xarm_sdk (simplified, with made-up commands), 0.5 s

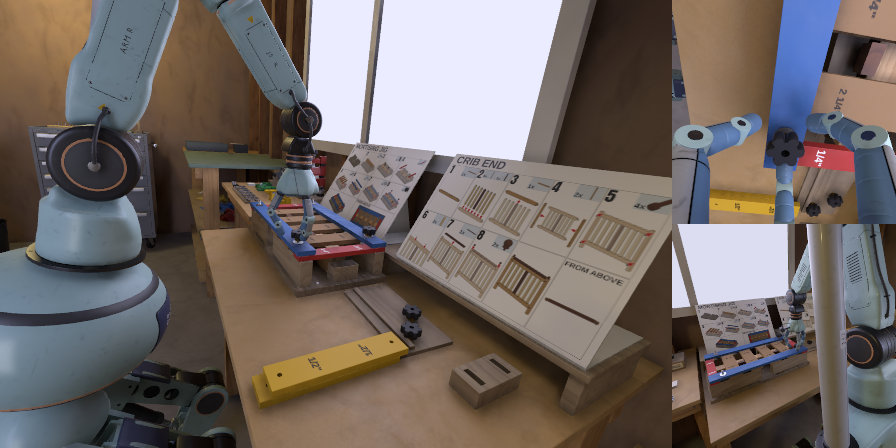R 318 9 115, 0 0 -100, 94 -35 0, 52, tips 0 -33 147, 28 16 146, -31 18 146. Base. Camera 81 -642 340, 45 85 -28, 89 -45 8
arm.set_servo_cartesian([318.3, 9.4, 115.1, -179.9, 0.2, 69.5])
arm.set_gripper_position(309)
arm.move_thumb(0.0, -33.1, 146.5)
arm.move_index(28.3, 16.2, 146.4)
arm.move_middle(-30.8, 18.3, 146.1)
base.move(0.0, 0.0, 0.0)

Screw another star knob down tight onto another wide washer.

arm.set_servo_cartesian([291.6, 34.7, 114.8, -180.0, -0.3, 80.0])
arm.set_gripper_position(251)
arm.move_thumb(0.0, -33.6, 146.5)
arm.move_index(29.2, 16.6, 146.4)
arm.move_middle(-28.1, 15.4, 146.3)
base.move(-0.2, 0.0, 0.0)
